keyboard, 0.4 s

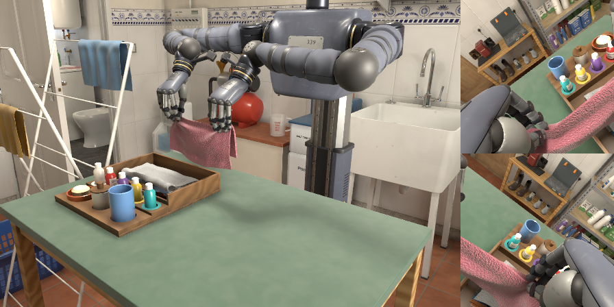R -161 268 1169, 9 99 -7, -58 -1 -82, 0, tips 16 43 123, 23 55 126, 4 55 126, -13 47 122, -28 49 109. L -32 271 1057, -9 99 7, 72 1 69, 0, tips 14 -43 123, 21 -55 126, 2 -55 126, -13 -47 122, -27 -49 109. Base. Camera 507, 0 32 95, 100 1 0

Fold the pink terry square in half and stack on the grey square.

R> a41 f1 w41 L> a41 f1 w42 e1
